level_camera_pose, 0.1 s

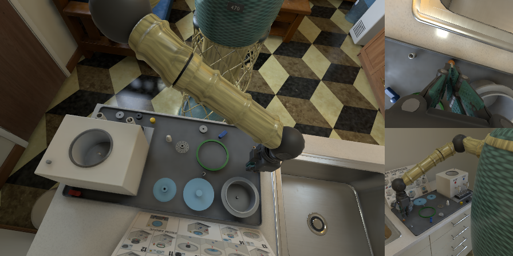R 269 658 188, -1 100 0, -14 0 -99, 4. Base. Camera 708, 5 88 46, 100 -6 0
R567664297499600500486500401004 B500500500

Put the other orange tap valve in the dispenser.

R567662297499600500486500401000
